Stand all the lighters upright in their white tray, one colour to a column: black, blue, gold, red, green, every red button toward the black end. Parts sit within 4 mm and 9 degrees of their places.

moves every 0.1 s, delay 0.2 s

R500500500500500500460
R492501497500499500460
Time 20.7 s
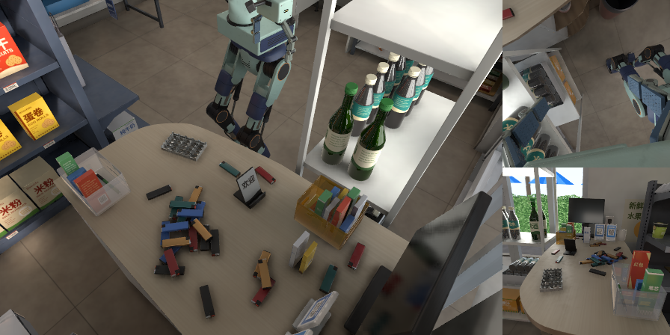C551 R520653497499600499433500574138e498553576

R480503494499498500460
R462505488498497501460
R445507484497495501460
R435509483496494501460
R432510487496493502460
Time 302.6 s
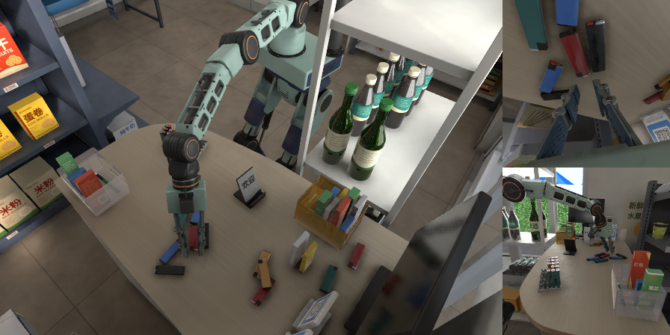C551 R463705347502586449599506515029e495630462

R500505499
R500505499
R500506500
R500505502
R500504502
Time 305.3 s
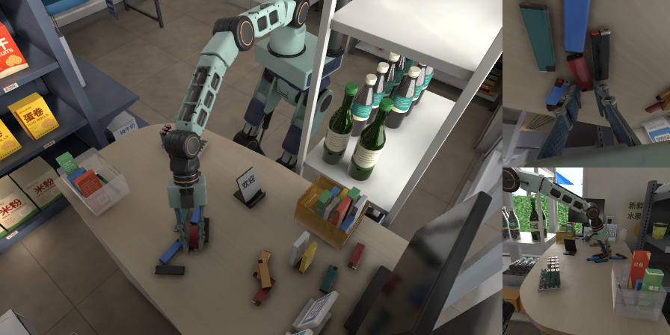C551 R462709353502586450599506514023e491622466

R501500500
hold
hold
hold
R500492500
R499482503500499500500
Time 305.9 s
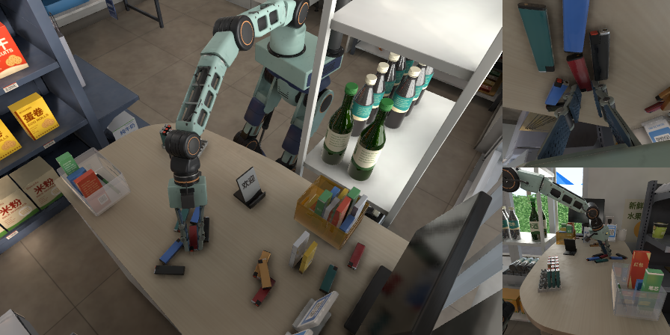C551 R462709353502586450599506514022e492621466

R494472520501494500500
R488467538501488500500
R484472552501484500500
R483483559502482499500
R483493560502482499500
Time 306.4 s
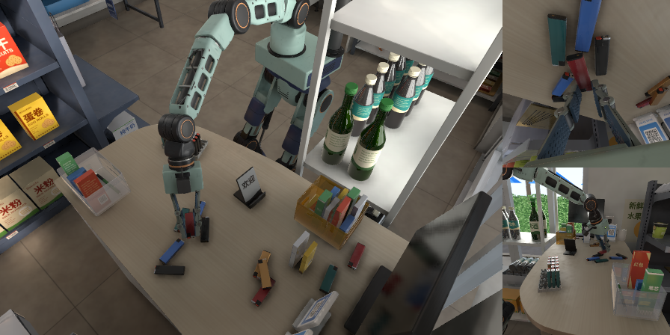C551 R459697365506587451596507525022e484605478

R482499561501481499500e468490543
R483507560500481499500e468499542
R483516559500481499500
R485526552500484498500
R488531541500487498500
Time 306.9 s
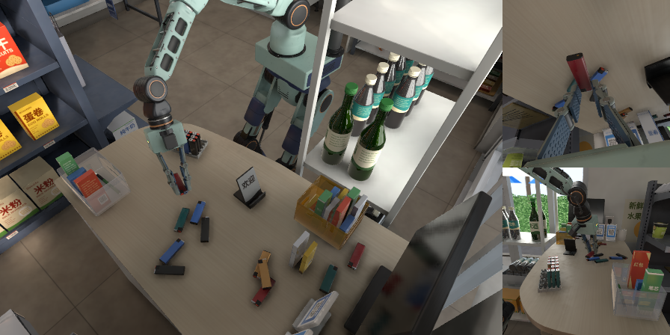C551 R450696397522587457582507556022e468599500

R493525523500492499500
R498515508
R500509501
R500507500500500501511
R500504500
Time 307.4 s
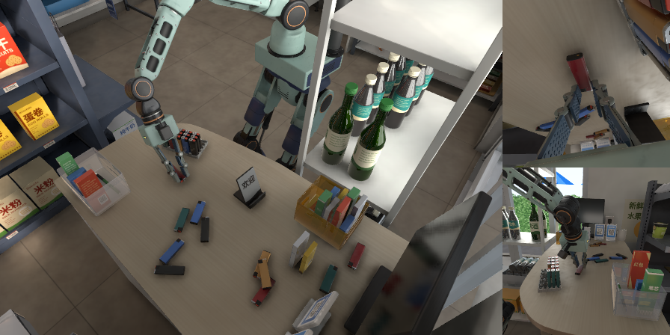C551 R446708412530587461572506569022e462606506

hold
hold
hold
hold
R500491500
R500483500503500503500
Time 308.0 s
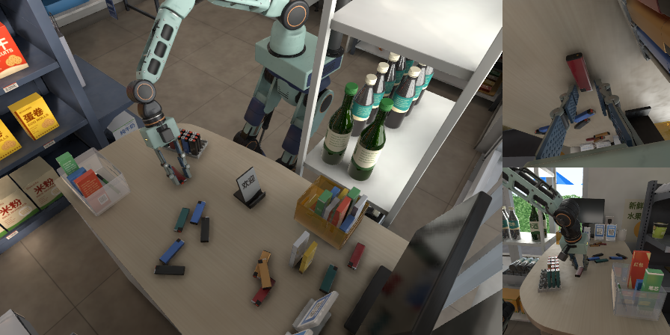C551 R446710412530587461572506569034e462606506

R502484499515501512500
R504490497527501522500e551473445
R504493494532501528500e561487434
R502495496533502529500e562508432
R502497495533502530500e560531432
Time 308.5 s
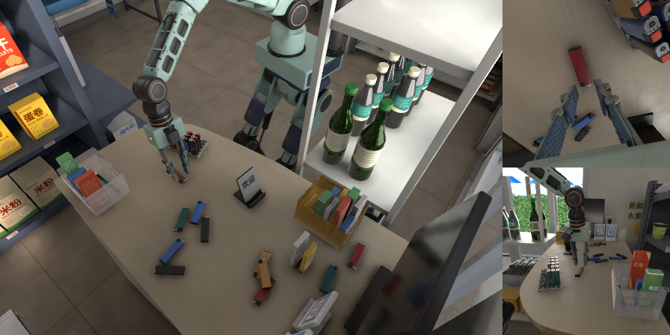C551 R447703411504600491572503569034e480596487

R502499495532501530500e555552437
R502502496527501525500e543563453
R502505497522501521500
R501508500515501515500
R501510500508500507500
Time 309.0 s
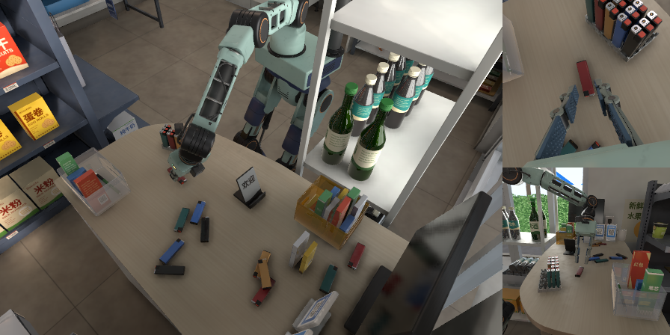C551 R448703409461582542574501567034e505623458

R500508501
hold
hold
hold
hold
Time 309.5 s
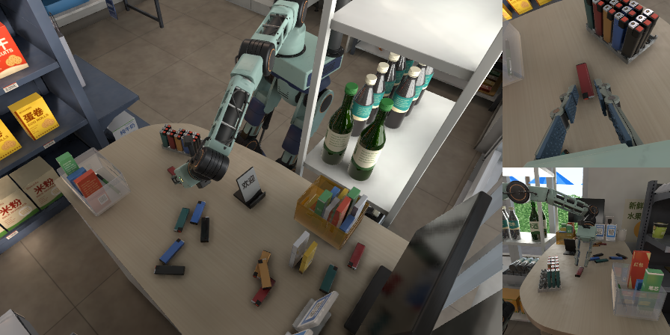C551 R448706409456576548574500567034e508634456

R500501500
R499503500500499500500
R499505500500498500500
R500505500
R501505500
R500506499
R500506499
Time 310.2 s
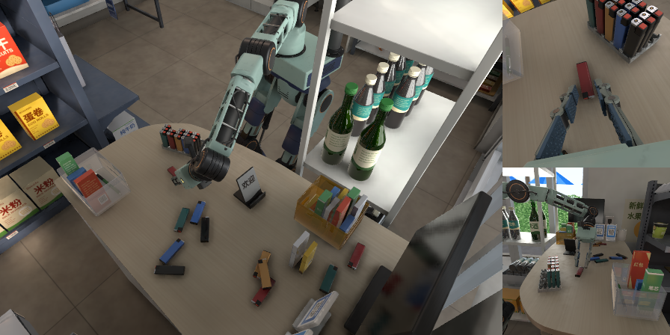C551 R448708409456576547573500568034e508633456

R500506500
hold
R500500500
hold
hold
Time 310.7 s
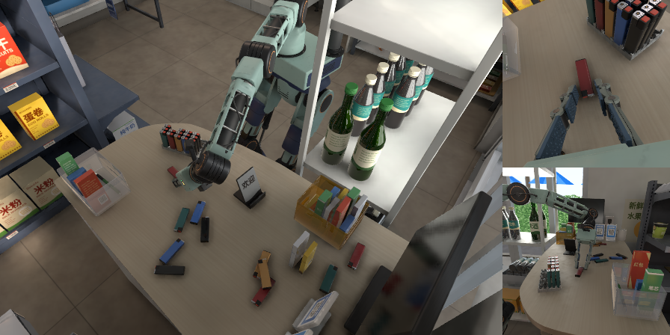C551 R448710408455576547573501568034e508635456

hold
hold
hold
R500500500500500500480
hold
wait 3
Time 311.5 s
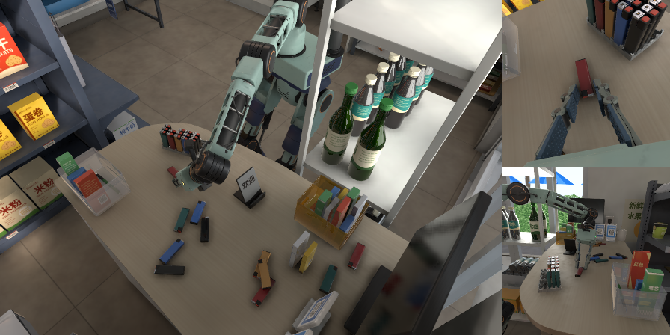C551 R448710408456576547573501568023e508635456

hold
hold
hold
R500492500
R500483501500500498500
R504473504498498485500
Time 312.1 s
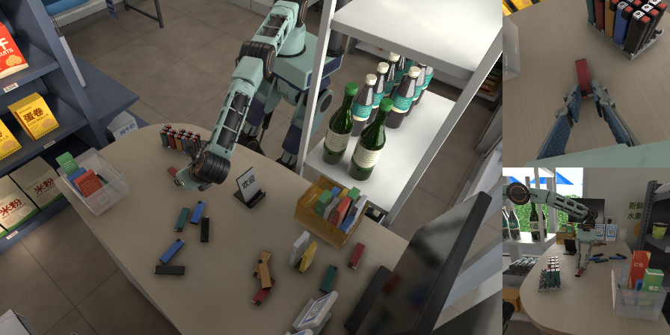C551 R448708408456576547573500568022e508634456

R508467508496495472500
R509470511493493465500
R510480511491492462500
R510489511488491462500
R510495512486490463500
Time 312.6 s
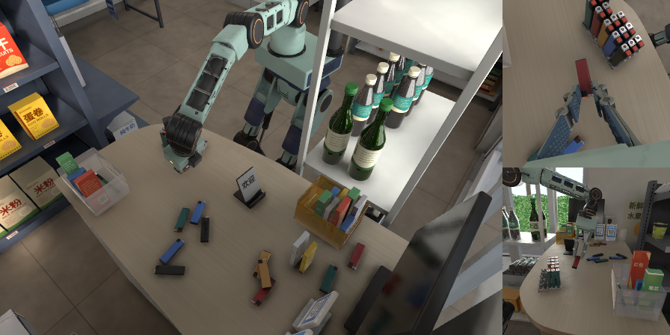C551 R452694413493593535559475577022e494615466

R511497512483490464500
R511499512481491465500
R510499512479492467500
R511499512477492469500
R511501512476494471500e464522538
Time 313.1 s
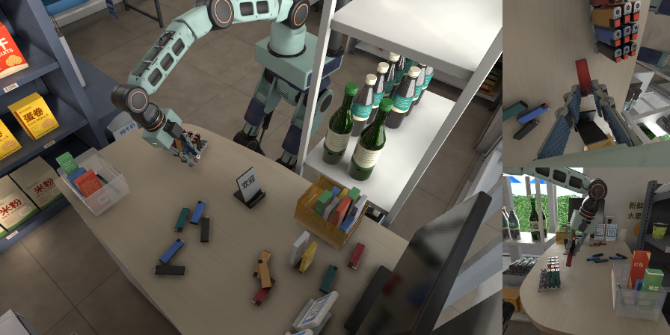C551 R458693419549587508525477594022e473615484

R509505510478496476500
R505508506486498485500
R502509502
R501509500
R500508500500500501517
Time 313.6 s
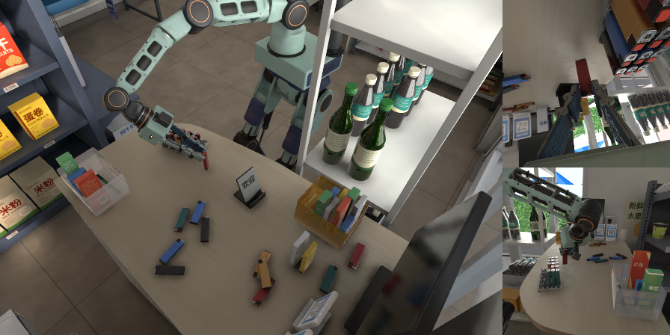C551 R462696423575565489514501599022e461625496

R500505500500500500500
hold
hold
hold
hold
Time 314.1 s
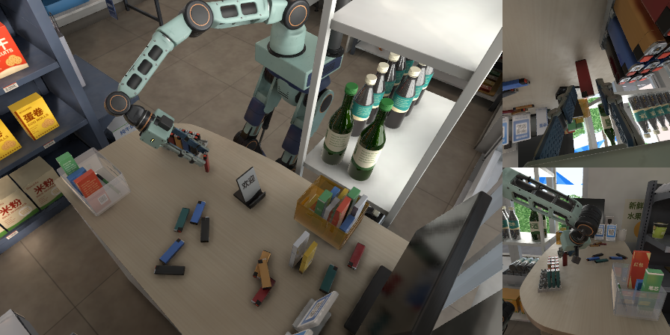C551 R462698423575565489514501599040e461626496

R501498500501500507500
R502496499502500516500
R504493500504500528500
R506492500505500537500
R507491500506500542500
R507492500506500544500
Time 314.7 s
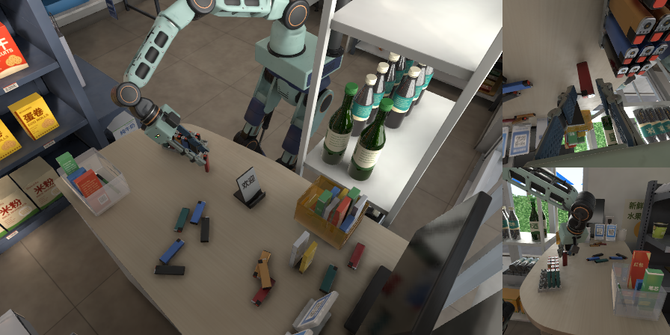C551 R463696423552585493514500599040e470599498

R507494499506500543500e571449482
R507495499506500541500e570466477
R505496499504500531500e555483479
R503497498502500520474e535493485
R501500500502500510500
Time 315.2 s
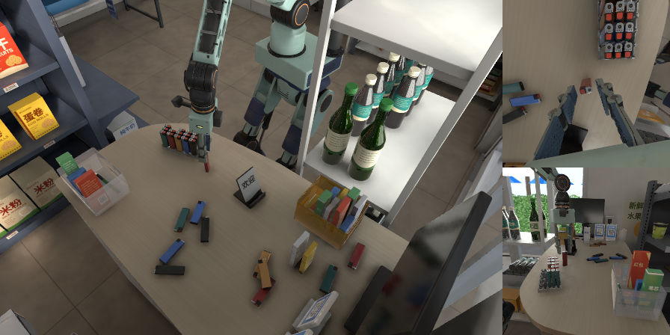C551 R467692422478597503514500599040e504575489

hold
hold
hold
hold
hold
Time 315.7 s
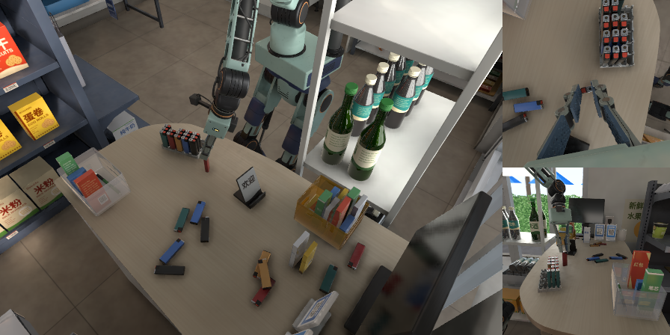C551 R467692422465594505514500599021e508574486

R500500500500500500490
hold
hold
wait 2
R500492501
R501484506500498500500
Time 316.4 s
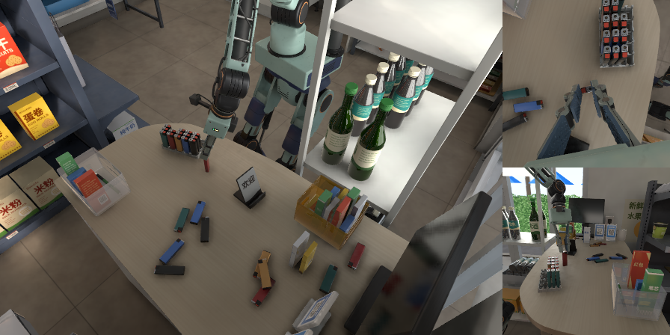C551 R467692422465594505514500599020e508574486

R507484527499490499500
R512489550498481498500
R509492561497473498500
R503495559498470499500
R496497548499471500500
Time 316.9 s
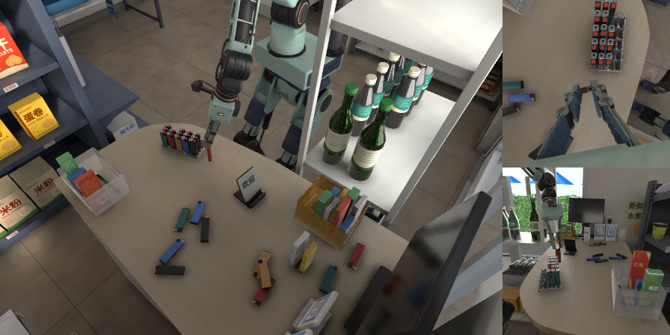C551 R471686437466594495493503600020e514560506

R491497536498474501500
R487498527498477502500
R486499521498480503500
R487499516498482503500
R486499514498483503500
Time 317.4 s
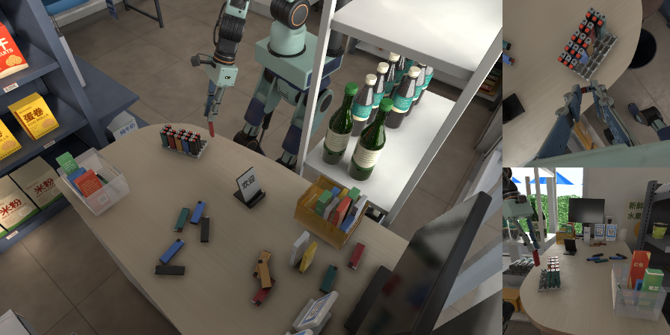C551 R467684459471592475446506584020e517553526

R482498512498482503500
R477499509497481504500e474506528
R463498501495477507500
R453499493495474509500
R458504485496481507500
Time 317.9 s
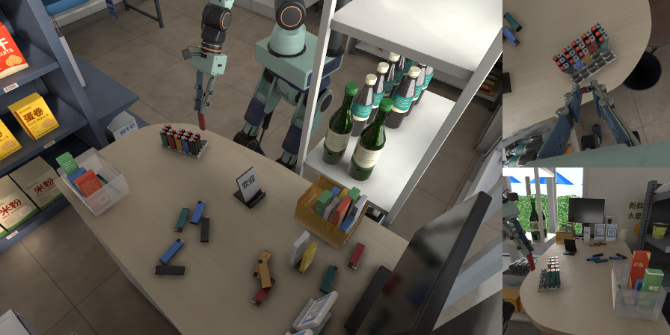C551 R457684465476589462419504559020e504556541

R470510480497489505500
R485511483499495503500
R494507490
R498503497
hold
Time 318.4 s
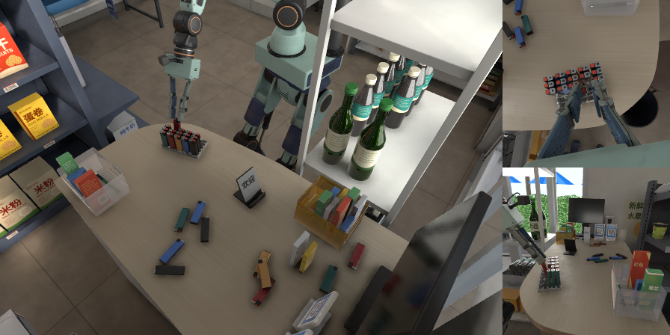C551 R441687458480585451407498536020e486566545

R501500500
hold
hold
hold
R500501500
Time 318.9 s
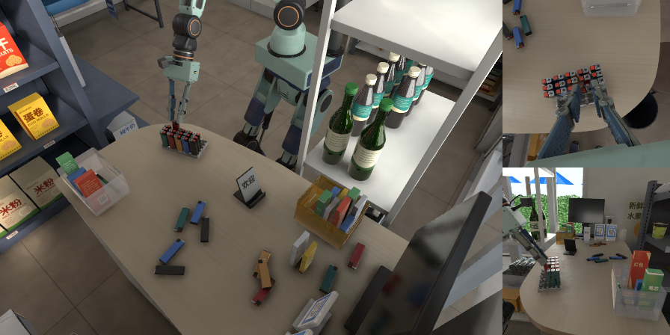C551 R441688457479585452407498537020e486566544

R500502501499499500500
R500503501499498500500
R500504502
R500504501502500499500
R499503498504500498500
R498502496506500498500
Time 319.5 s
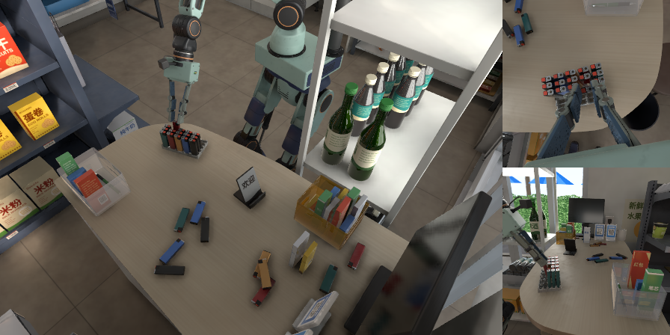C551 R441689458480585451406498535020e485567545

R498503496506500498500
R499502496506500498500
R499502496505501499500
R498502495505501499500
R498502496505500498500
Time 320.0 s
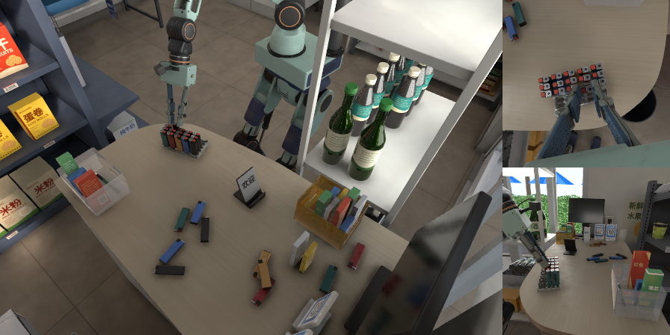C551 R440690456484590460406499535020e484568537

R499501498
hold
hold
hold
hold
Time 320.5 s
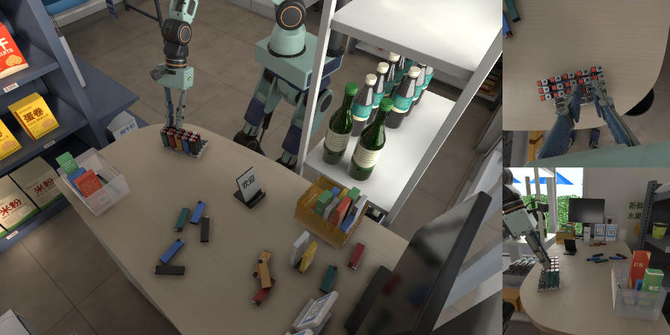C551 R439691454486592465406499535020e483568535

R500500500500500500510
R500500500500500500508
hold
hold
hold
R500494500
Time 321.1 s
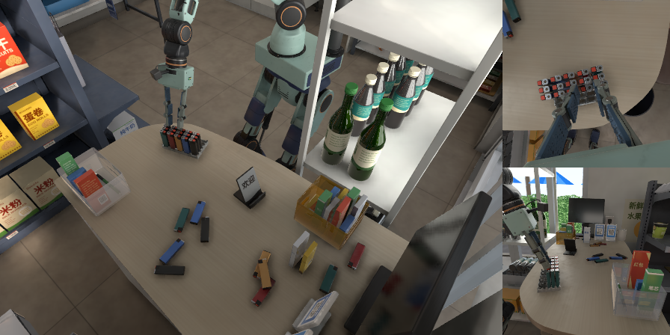C551 R439691454485592465406499535029e484568535

R500487498500500500505
R502487481501499500500
R505493459502498500500
R507502443502497499500
R509508439502497499500
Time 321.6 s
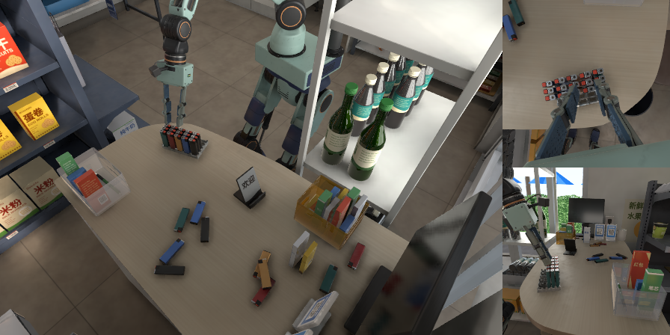C551 R440686449486593465406499534033e484568530

R508510439503497500500
R509509438503497500500
R509509438502497500500
R508509438501497500500
R508511439502497500500
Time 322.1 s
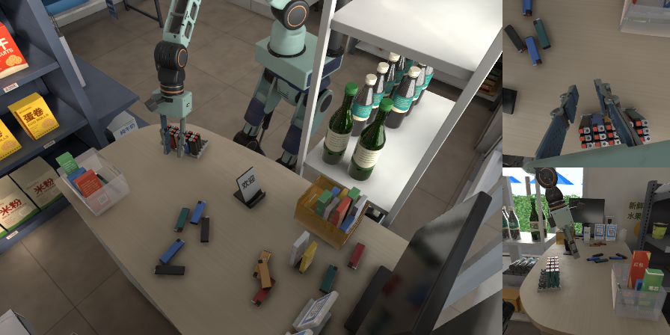C551 R444690415490595470404499529033e479582504

R509513439502497500500
R508515442501497500500
R507517445501497500500
R505518454
R504519464500498501500
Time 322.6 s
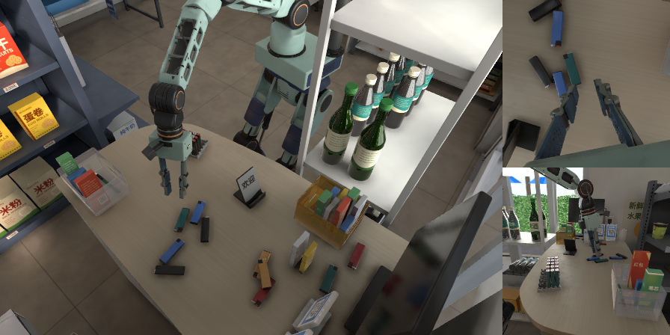C551 R448697382494596474403500523033e483609476

R502517477
R501514489
R499507497
R498502500
hold
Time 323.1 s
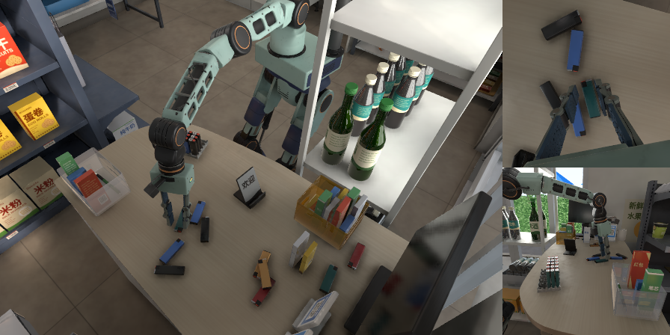C551 R450705368494597475402499520033e489628466

R499500499500500500500
hold
hold
hold
R501505501
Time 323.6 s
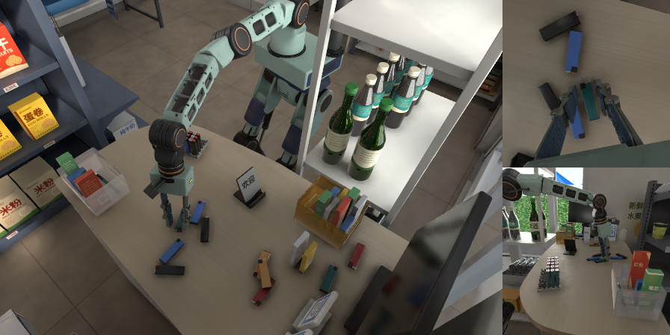C551 R450706368494596474402499520033e489628466

R501510501500501500500
R500510500
R499507500500500500480
R500504500
hold
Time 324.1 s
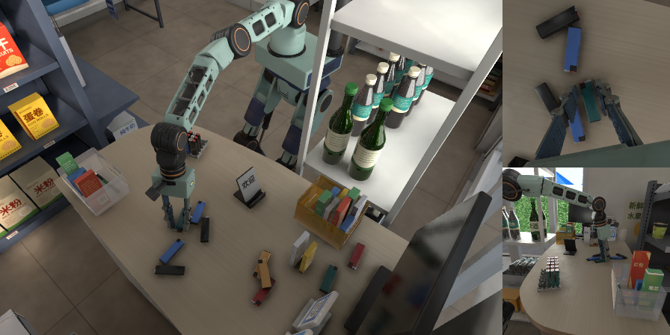C551 R450709368494596474402499521033e489629466

hold
hold
hold
R500500500
R500493500
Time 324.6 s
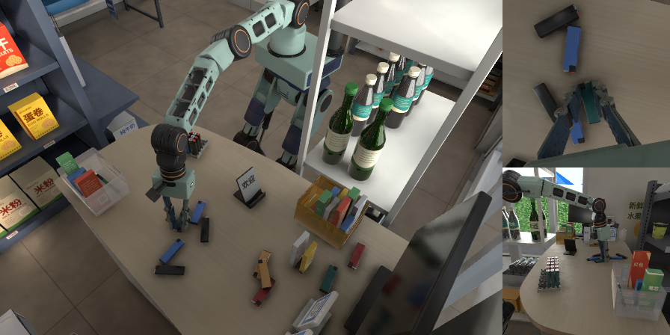C551 R450710368494596475402499521022e489630465

R500485502500499500500
R499483517501490500500
R498487535502479500500e470460532
R497492550502471499500
R497497557502466499500
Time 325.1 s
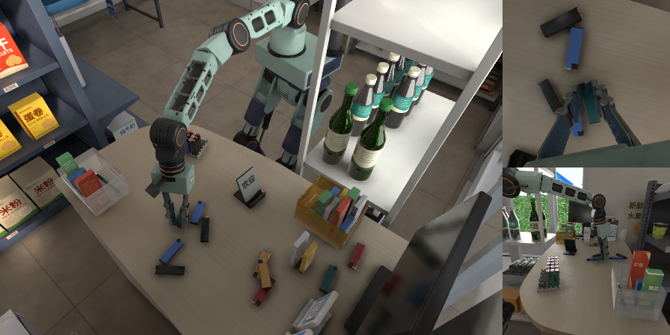C551 R450705373495597475401498511022e483618473

R498500559501465498500
R498502559500464498500
R497505555500467498500
R498510548499471498500
R499511528499482498500
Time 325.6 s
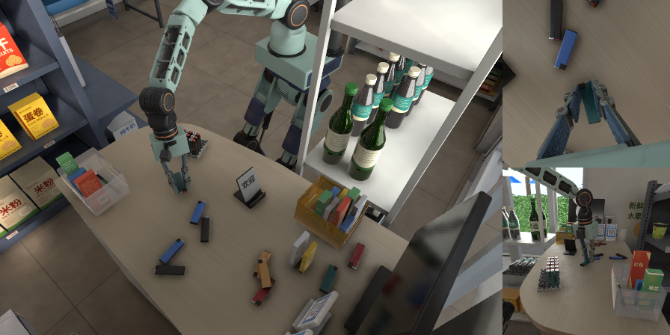C551 R449704404511597478414498450022e466605498

R500510509500494499500
R500509501
R500508500501500500511
R500504500500500500500
hold
